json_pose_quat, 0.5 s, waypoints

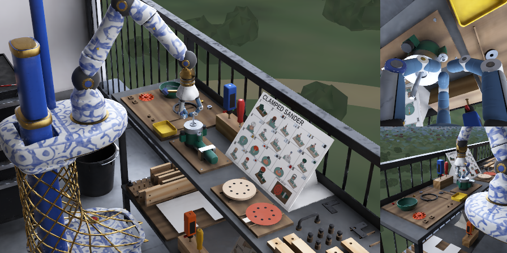R 413 -196 123, 0 0 -100, 86 51 -1, 12, tips 0 -14 132, 12 7 132, -12 7 132. Base. Camera -596 -2048 1298, 42 76 -50, 88 -48 0
{"arm": {"position": [0.413, -0.196, 0.123], "rotation": [0.001, -0.495, -0.869, 0.003], "gripper": 0.012, "thumb": [0.000, -0.014, 0.132], "index": [0.012, 0.007, 0.132], "middle": [-0.012, 0.007, 0.132]}, "base": [0.000, 0.000, 0.000]}

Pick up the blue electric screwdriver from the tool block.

{"arm": {"position": [0.413, -0.196, 0.135], "gripper": 0.016, "thumb": [0.000, -0.017, 0.135], "index": [0.015, 0.009, 0.135], "middle": [-0.015, 0.009, 0.135]}}
